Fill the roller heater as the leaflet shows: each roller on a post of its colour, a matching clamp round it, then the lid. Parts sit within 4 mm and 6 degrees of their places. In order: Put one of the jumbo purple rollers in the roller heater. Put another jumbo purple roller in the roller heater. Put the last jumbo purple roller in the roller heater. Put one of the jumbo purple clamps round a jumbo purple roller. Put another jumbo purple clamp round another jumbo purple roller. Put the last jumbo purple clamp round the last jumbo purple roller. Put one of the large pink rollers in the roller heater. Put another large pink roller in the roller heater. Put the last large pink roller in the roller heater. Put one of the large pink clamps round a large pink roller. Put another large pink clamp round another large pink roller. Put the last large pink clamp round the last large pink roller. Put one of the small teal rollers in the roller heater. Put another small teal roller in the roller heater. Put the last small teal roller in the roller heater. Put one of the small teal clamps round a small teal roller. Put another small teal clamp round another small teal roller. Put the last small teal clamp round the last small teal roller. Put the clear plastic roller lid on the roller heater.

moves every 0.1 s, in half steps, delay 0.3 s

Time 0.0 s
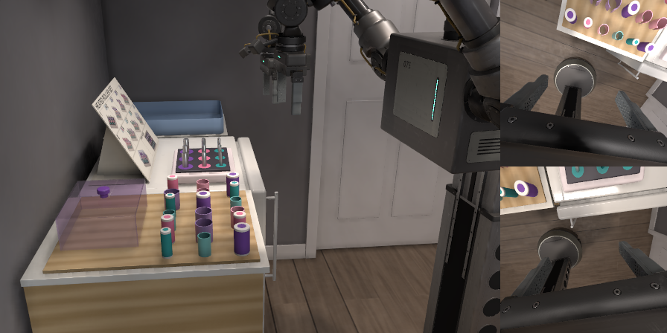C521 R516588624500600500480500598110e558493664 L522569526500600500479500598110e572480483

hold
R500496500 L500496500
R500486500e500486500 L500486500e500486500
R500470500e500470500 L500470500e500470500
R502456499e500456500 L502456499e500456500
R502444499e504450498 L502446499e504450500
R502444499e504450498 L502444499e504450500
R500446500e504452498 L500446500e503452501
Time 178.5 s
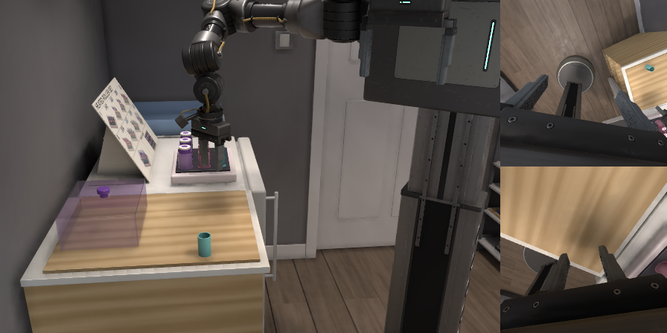C521 R474620554500600500428500570049e476524608 L560536443500600500415500553110e625447450

R501504377
R502504375e471504373
R503506377e480500374
R501510382
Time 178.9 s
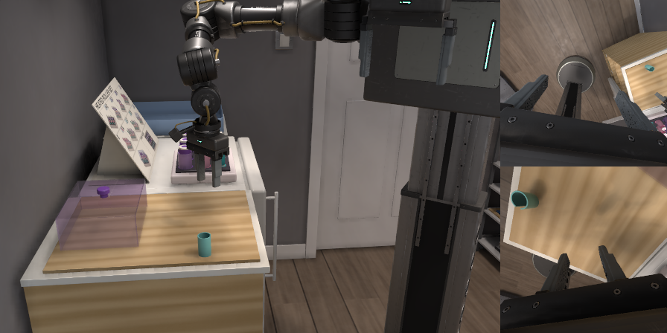C521 R473621529500600500428500570049e466527583 L560536443500600500415500553110e625447450

R500518391
R500528421
R501532452
R501522482
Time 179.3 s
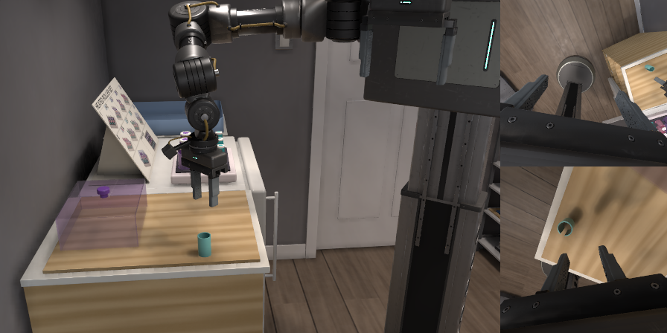C521 R473624505500600500428500570049e463528559 L560536443500600500415500553110e625447450

R500508496
hold
hold
hold
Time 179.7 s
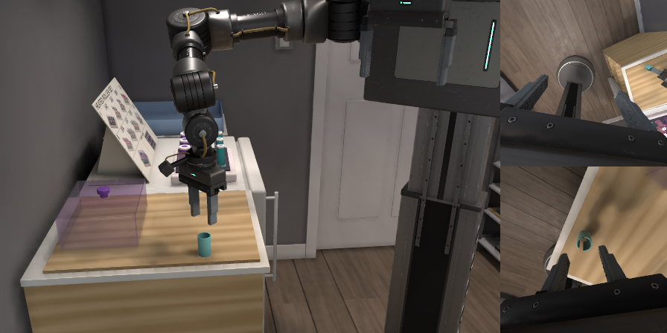C521 R473628499500600500428500570049e463531551 L560536443500600500415500553110e625447450

R500524500
R501552502
R502578504
R501582502
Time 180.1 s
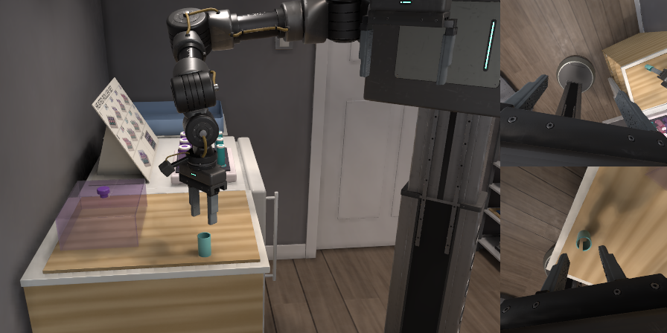C521 R473629499500600500428500570049e463531551 L560536443500600500415500553110e625447450

R498566501
R500542500498500501460
R500520500498500501460e502508495
R503510501500500500460e500498491
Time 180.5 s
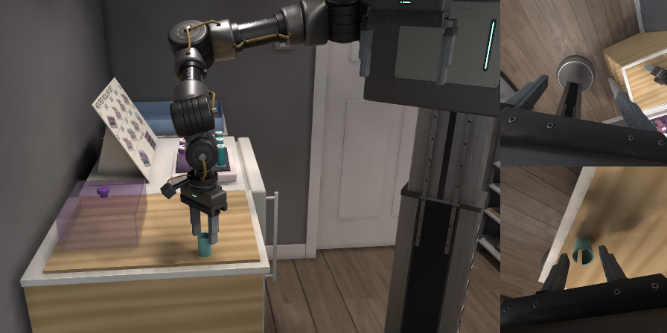C521 R473644499500600500428500570049e465540548 L560536443500600500415500553110e625447450

R501502497500500500461e500498496
hold
R500500500
hold
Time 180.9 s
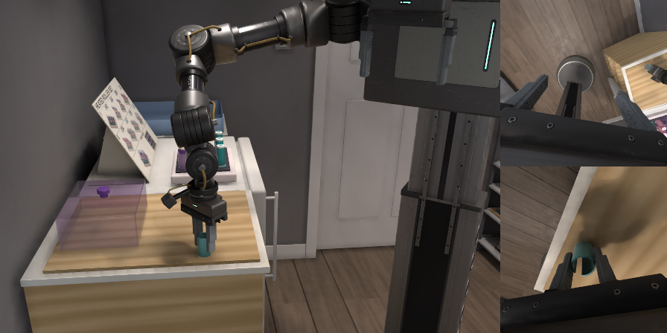C521 R473647499500600500428500570032e465540547 L560536443500600500415500553110e625447450

hold
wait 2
R500476500
R500448500
R500414500
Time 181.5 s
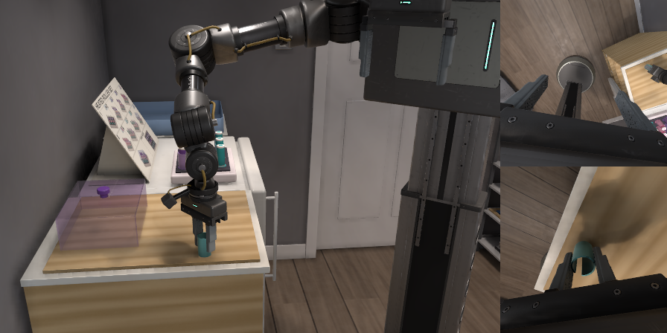C521 R473647499500600500428500570032e465541548 L560536443500600500415500553110e625447450

R501394502
R501382506e491436524
R502388519e493440538
R502414554e495454563
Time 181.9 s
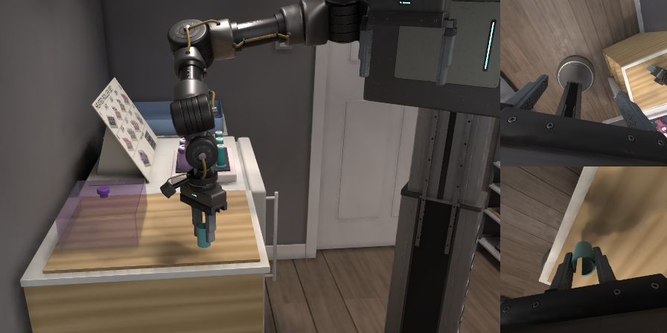C521 R473635499500600499428500570032e464533552 L560536443500600500415500553110e625447450

R501442587e499470592
R501470611
R502486619
R503498621
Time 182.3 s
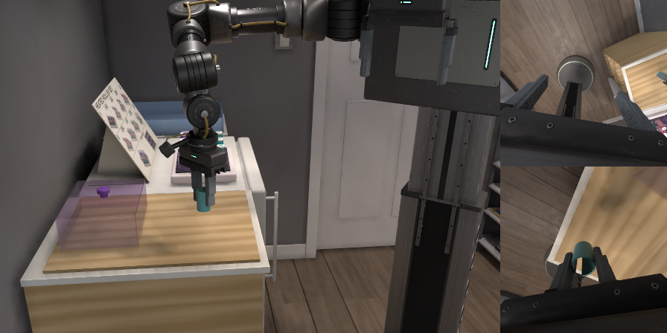C521 R474616506500600499428500570032e463524564 L560537443500600500415500553110e625447450

R504500618
R503500617
R503500617
R502500619
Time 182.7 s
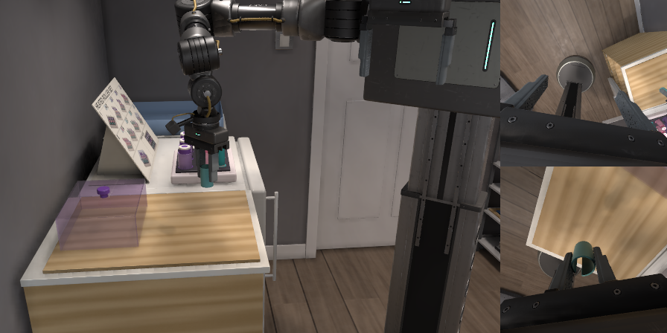C521 R474613529500600499428500570032e467524588 L560536444500600500415500553110e625447450

R502500619
R502502619
R501502617e576478600 Le500500500
R501500617
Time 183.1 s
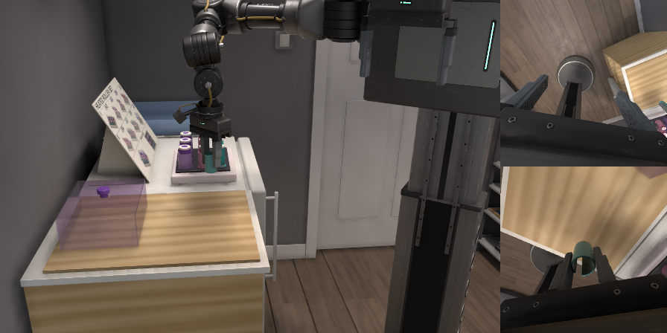C521 R475613555500600500428501570032e479523612 L560536443500600500415500553110e625447450

R502498619
R503498617
R504500618
R502500619e588484562
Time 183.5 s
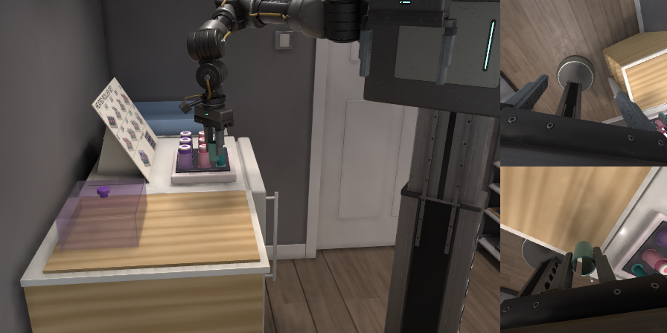C521 R475613576500600500428500570032e495519630 L560536443500600500415500553110e625447450

R501500617e584488553
R501500613e575492541
R502500604
R501502582
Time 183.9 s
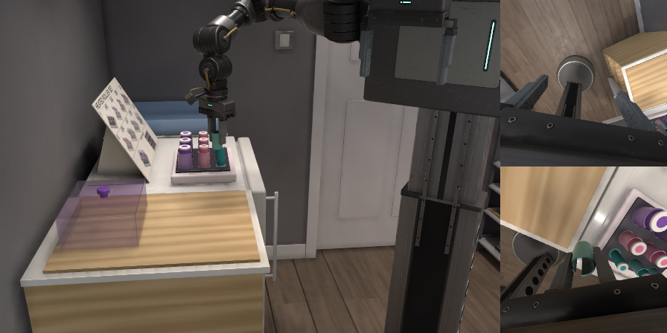C521 R476613599500600499428501570032e512516642 L560536443500600500415500553110e625447450

R501504558
R500504530
hold
hold
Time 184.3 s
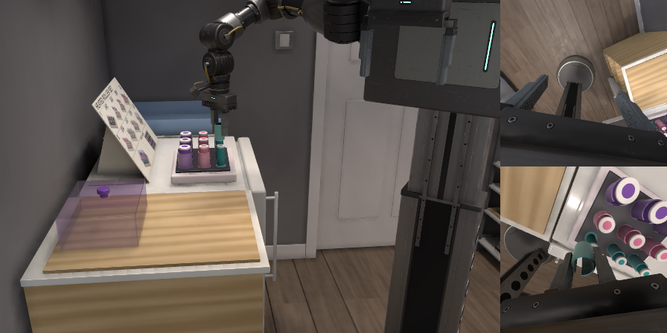C521 R476614618500600499428501570032e521514646 L560536443500600500415500553110e625447450

hold
hold
hold
R500512500
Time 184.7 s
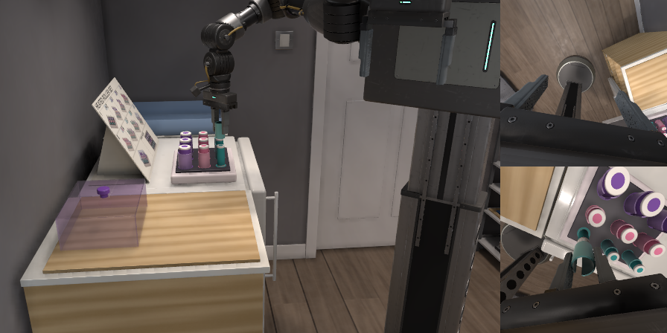C521 R476614621500600500428500570032e522514647 L560536443500600500415500553110e625447450

R500524500
R500530500
R500528500
R500528500
R502528499
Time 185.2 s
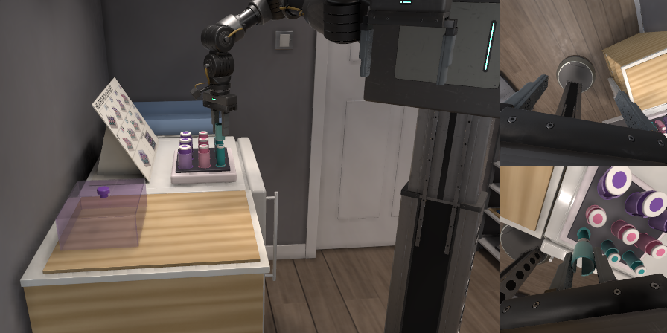C521 R476617621500600500428500570032e521516646 L560536443500600500415500553110e625447450

R502540499e493528499
R500554500e492538497 Le501498497
R500564500
R500562500
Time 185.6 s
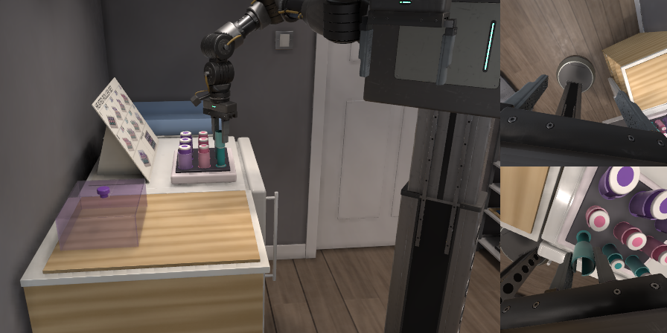C521 R476623621500600500428500570032e519519646 L560536443500600500415500553110e625447450

R500548500
R500532500
R502516499
hold
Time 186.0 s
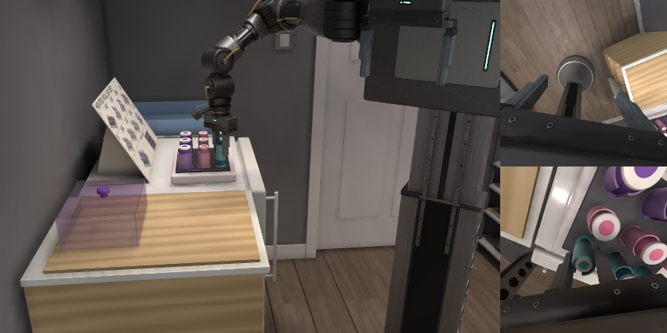C521 R476635621500600500428500570032e516527644 L560536443500600500415500553110e625447450

R502500499
hold
hold
R500500500500500500517
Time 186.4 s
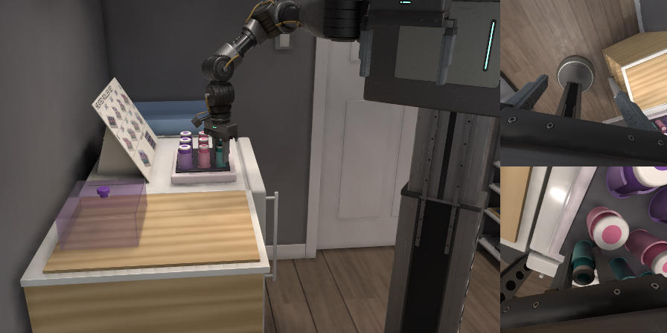C521 R476638621500600500428500570032e516528644 L560536443500600500415500553110e625447450

hold
hold
hold
hold
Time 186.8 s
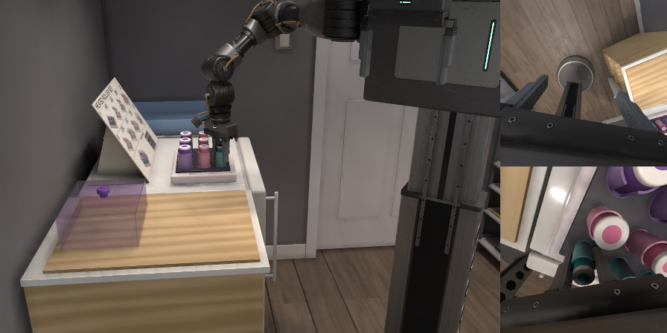C521 R476638621500600500428500570043e516528644 L560536443500600500415500553110e625447450

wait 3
R500474500
R500444500
R498410496e521448513
R493394488500500500504e519446509
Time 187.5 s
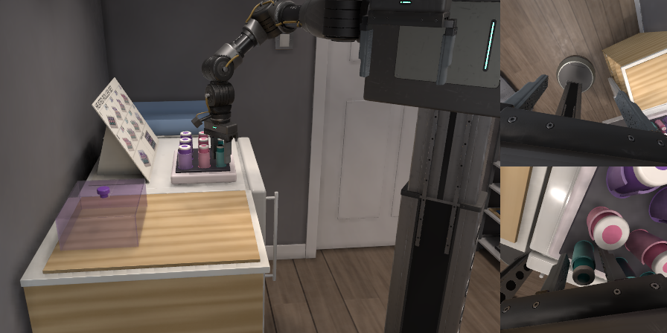C521 R476637621500600500428500570049e516527644 L560536443500600500415500553110e625447450

R472408462
R450436435
R431468412
R423490403
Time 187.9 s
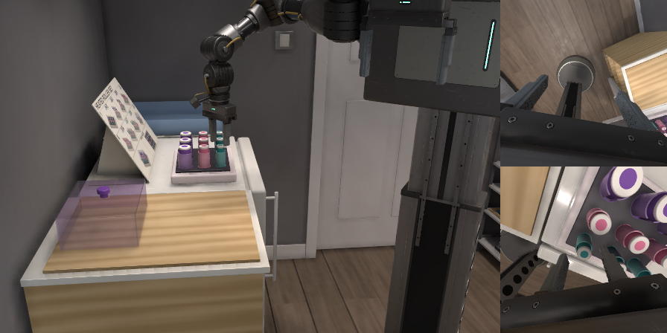C521 R474619618500600500429500570053e518517645 L560536443500600500415500553110e625447450

R423500398e405518437
R426500401e412522434
R427496403
R427498403
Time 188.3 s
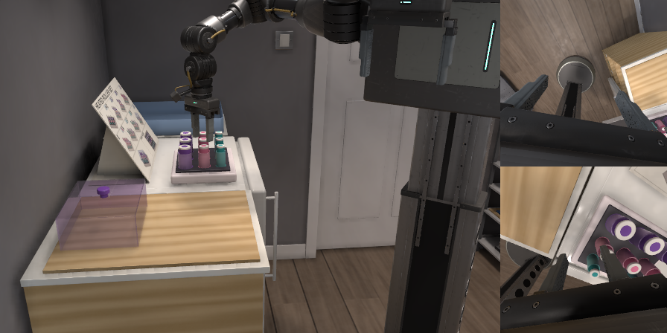C521 R460615600500600500428500570053e501518635 L560536443500600500415500553110e625447450

R426498401
R424500400
R424500402
R424500402
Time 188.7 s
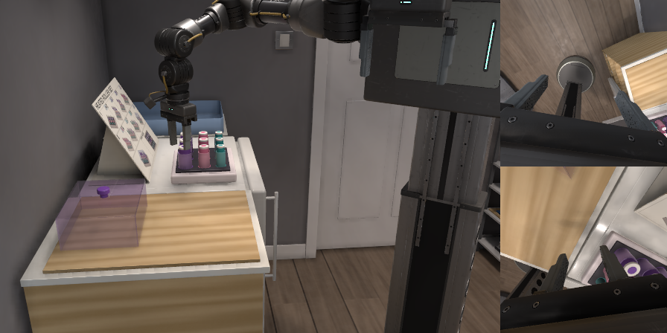C521 R445614581500600500428501570053e484521620 L560536443500600500415500553110e625447450

R427498403
R427498403
R427498403e454510376
R427500403
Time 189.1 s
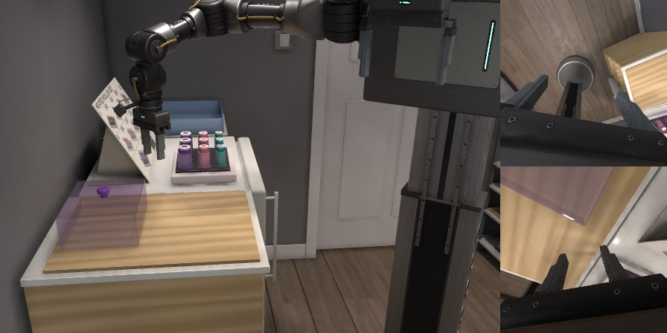C521 R428614559501600500428501570053e472524599 L560536443500600500415500553110e625447450

R426498406
R434502413
R447500429e493506359
R461498451e501502384
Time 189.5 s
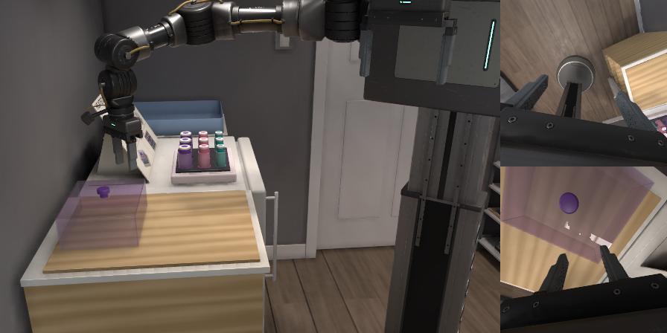C521 R415615543501600500428501570053e464527573 L560536443500600500415500553110e625447450

R476494475e505502432
Re504504474
hold
hold
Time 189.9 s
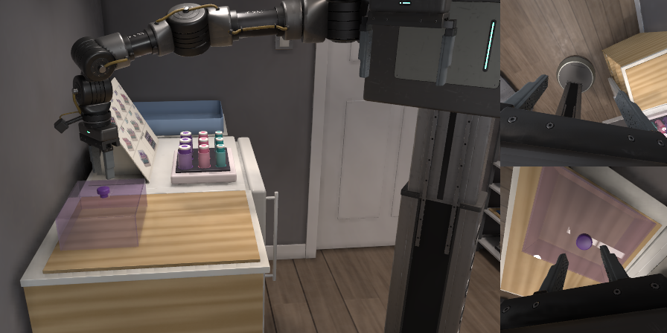C521 R407614532501600500428501570053e463528549 L560536443500600500415500553110e625447450

hold
R499518503
R500536504
R502552504
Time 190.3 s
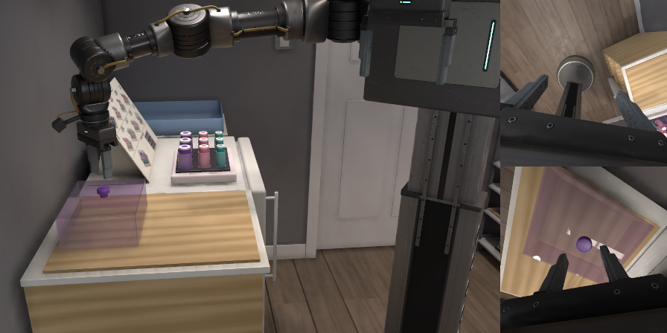C521 R406614532500600500428500570053e463528549 L560536444500600500415500553110e625447450

R502556504
R501548502
R498532501500500500460
R500518500501500502460
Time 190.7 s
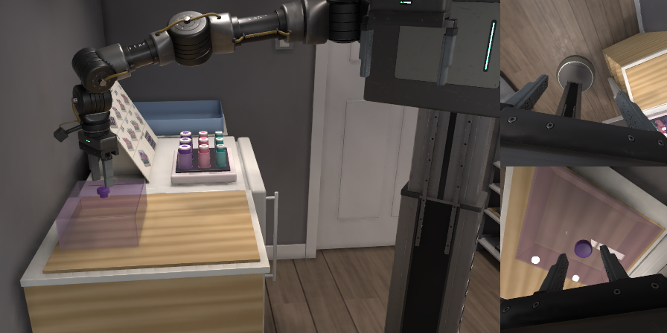C521 R407623533500600500428500570053e464535546 L560536443500600500415500553110e625447450

R501510497501500502460
R500504500500500500463
hold
hold
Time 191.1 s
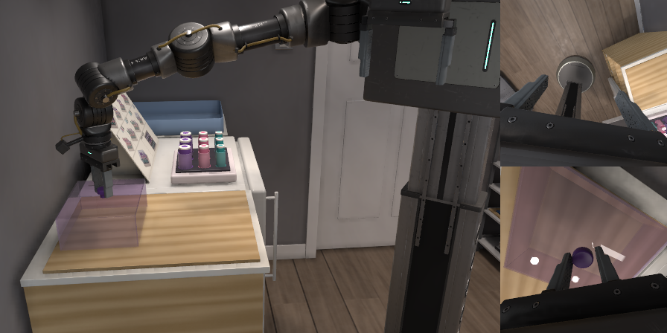C521 R407628533500600500428500570031e465539544 L560536443500600500415500553110e625447450

hold
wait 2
R501476502
R501448502
R501416502
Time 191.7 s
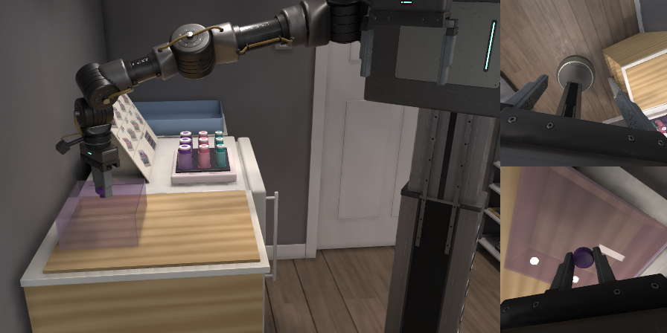C521 R406628533500600500428500570031e466540542 L560536443500600500415500553110e625447450

R504396500e486420552
R515390509e490414572
R530396519e494418592
R548420536e501442617
